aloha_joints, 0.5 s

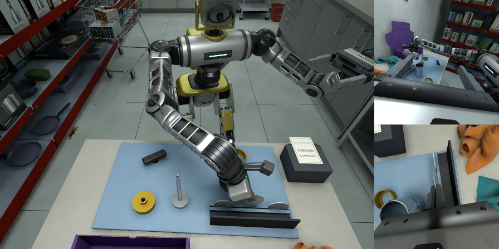R joints 81 10 -56 42 -99 84 -53, 637 -58 92, 15 47 -87, 98 -20 6, 1. L joints 52 40 0 93 -55 89 -37, 437 207 331, 6 -100 -7, -100 -6 -3, 110. Torso joints 293. Base. Camera 873 -277 660, -69 13 -71, 20 98 -2
[0.907, 0.695, -0.006, 1.624, -0.967, 1.554, -0.647, 1.00, 1.417, 0.181, -0.973, 0.734, -1.735, 1.460, -0.924, 0.01, 0.293, 0.000, 0.000, 0.000]

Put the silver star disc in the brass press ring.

[0.907, 0.695, -0.006, 1.625, -0.967, 1.553, -0.647, 1.00, 1.389, 0.264, -1.097, 1.235, -1.928, 1.400, -1.290, 0.00, 0.293, 0.000, 0.000, 0.000]
